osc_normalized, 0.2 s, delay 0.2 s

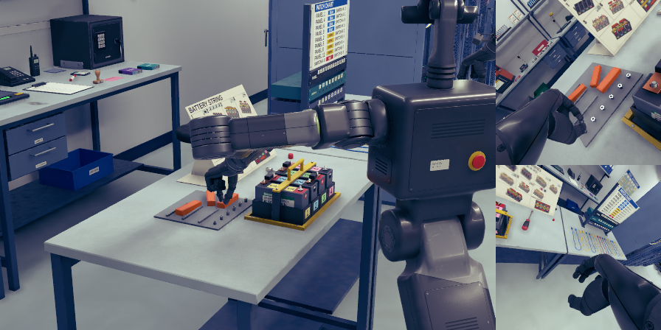R 366 -369 354, 1 0 -100, 99 17 1, 32, tips 15 24 124, 24 71 126, 6 70 125, -10 40 66, -22 39 60. L 376 425 79, 6 2 -100, -90 -44 -6, 0, tips 15 -37 124, 17 -57 125, 7 -45 63, -10 -41 57, -22 -41 51. Base. Camera -1399 940 792, 90 -30 -31, -31 -95 0

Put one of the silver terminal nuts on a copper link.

[0.006, -0.002, -0.002, 0.000, 0.000, 0.000, 0.34, 0.000, 0.000, 0.000, 0.000, 0.000, 0.000, 0.000, 0.000, 0.000, 0.000, 0.000, 0.000, 0.000, 0.000, 0.000, 0.062, -0.245, 0.161, 0.001, 0.006, 0.413, 1.00, 0.000, 0.000, 0.000, 0.000, 0.000, 0.000, 0.000, 0.000, 0.000, 0.000, 0.000, 0.000, 0.000, 0.000, 0.000, 0.000, 0.000, 0.000]
